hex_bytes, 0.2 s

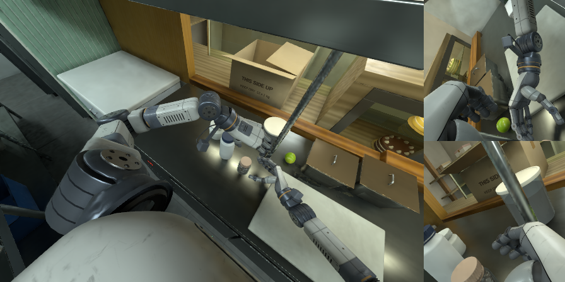R 191 564 261, -78 36 51, 53 -6 85, 79, tips 15 0 124, 21 93 125, 4 94 126, -13 94 122, -28 95 107. L 135 416 265, 29 94 20, -87 16 47, 65, tips 15 -7 124, 21 -87 125, 4 -87 125, -13 -87 121, -27 -89 109. Head 37 54. Camera 650, 0 81 58, 100 0 0

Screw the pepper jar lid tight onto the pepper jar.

8808096878008008002EC800800800800800800800800800800800800800800800800800800800800800520800800800800800800800800800800800800800800800800800
